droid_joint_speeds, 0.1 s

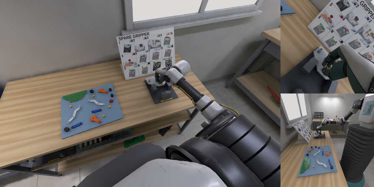R joints 0 44 100 40 -56 6, 467 -442 882, 7 0 -100, 100 4 7, 4, tips 15 35 124, 23 52 124, 5 56 125, -10 43 56, -22 42 51. Torso joints 400. Base. Head -31 53. Camera 59 -44 1494, 51 -31 -80, -52 -85 0

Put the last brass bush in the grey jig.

[-0.01, -0.02, -0.05, 0.00, 0.04, -0.04, 1.00, 0.003, -0.027, 0.002, 0.000, 0.000, 0.000, 0.001, 0.018, 0.001, 0.001, -0.002, 0.013, 0.000, 0.000, 0.000, 0.000, 0.000, 0.000, 0.00, 0.00, 0.00]
